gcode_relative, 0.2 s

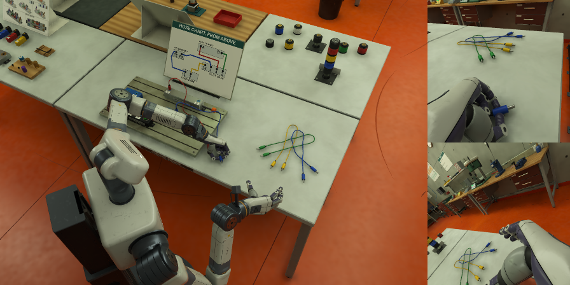R 519 -82 235, 58 72 -38, 76 -65 -6, 96, tips 15 -12 123, 21 106 124, 4 106 125, -13 107 122, -28 104 102. L 500 250 0, -8 -51 -86, -99 16 0, 0, tips 18 -35 106, 19 -57 107, 7 -44 64, -10 -41 57, -22 -41 52. Base. Camera 91 -665 1400, 24 57 -78, 90 -42 -4

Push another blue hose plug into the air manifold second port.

T2 G91 G1 X2.8 Y20.6 Z24.2 A2.1 B0.0 C0.0 S0.0
T2 M100 (thumb) -0.7 4.2 2.9
T2 M100 (index) -1.4 -3.8 3.4
T2 M100 (middle) 0.0 -1.0 -0.5
T2 M100 (ring) 0.1 -0.8 -1.2
T2 M100 (little) -0.3 -0.9 -0.8
